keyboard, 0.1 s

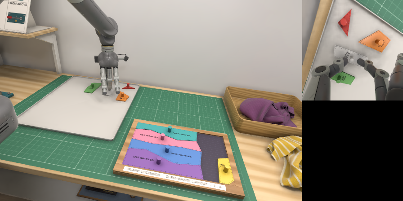R -187 441 894, 2 100 -6, 27 -6 -96, 26, tips 0 -26 176, 30 124 157, 0 23 178, -30 125 157. Camera 485, 4 50 86, 100 -8 0

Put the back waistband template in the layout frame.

> d1 f2 x8 thumb 0 2 0 middle 0 -2 0
